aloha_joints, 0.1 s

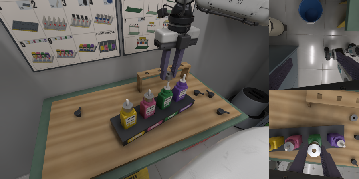R joints 130 68 -114 106 -73 99 48, 407 -364 229, 1 0 -100, -21 -98 0, 35. L joints 126 102 -122 143 -91 97 -137, 249 360 98, 0 0 -100, 0 -100 0, 128. Torso joints 390. Base. Head -32 42. Camera 140 -45 506, 63 -40 -67, -53 -85 0
[2.199, 1.777, -2.131, 2.493, -1.597, 1.701, -2.392, 1.00, 2.266, 1.189, -1.986, 1.845, -1.272, 1.730, 0.843, 0.27, 0.390, 0.000, 0.000, 0.000, -0.559, 0.729]

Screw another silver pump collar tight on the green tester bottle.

[2.197, 1.778, -2.133, 2.494, -1.601, 1.699, -2.392, 1.00, 2.269, 1.212, -2.028, 1.880, -1.288, 1.702, 0.759, 0.16, 0.391, 0.000, 0.000, 0.000, -0.558, 0.729]
